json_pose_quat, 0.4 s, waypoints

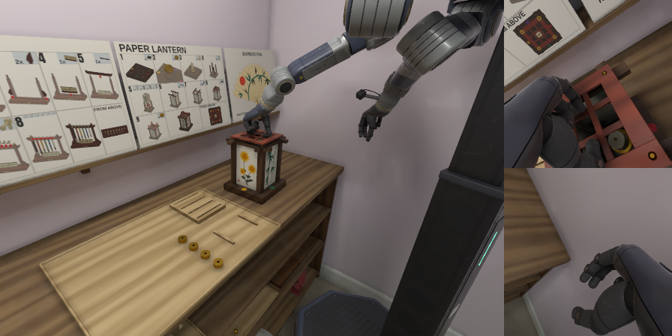R 303 -199 218, 0 0 -100, 83 -56 0, 34, tips 15 23 125, 24 71 126, 6 71 125, -10 40 67, -21 39 60. L 491 186 217, -1 -11 -99, -92 -39 5, 25, tips 16 -19 107, 17 -73 107, 6 -45 63, -10 -42 56, -22 -41 51. Base. Camera -256 693 498, 76 -49 -41, -53 -85 3
{"right": {"position": [0.303, -0.199, 0.218], "rotation": [0.001, 0.883, 0.469, 0.000], "gripper": 0.034, "thumb": [0.015, 0.023, 0.125], "index": [0.024, 0.071, 0.126], "middle": [0.006, 0.071, 0.125], "ring": [-0.010, 0.040, 0.067], "little": [-0.021, 0.039, 0.060]}, "left": {"position": [0.491, 0.186, 0.217], "rotation": [0.047, 0.834, -0.549, 0.025], "gripper": 0.025, "thumb": [0.016, -0.019, 0.107], "index": [0.017, -0.073, 0.107], "middle": [0.006, -0.045, 0.063], "ring": [-0.010, -0.042, 0.056], "little": [-0.022, -0.041, 0.051]}, "base": [0.000, 0.000, 0.000]}

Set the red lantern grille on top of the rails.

{"right": {"ring": [-0.010, 0.041, 0.066]}, "left": {"position": [0.491, 0.186, 0.214], "gripper": 0.010, "thumb": [0.016, -0.027, 0.105], "index": [0.018, -0.067, 0.106], "middle": [0.006, -0.045, 0.062], "ring": [-0.011, -0.042, 0.056], "little": [-0.021, -0.041, 0.051]}, "base": [0.000, 0.000, -0.001]}
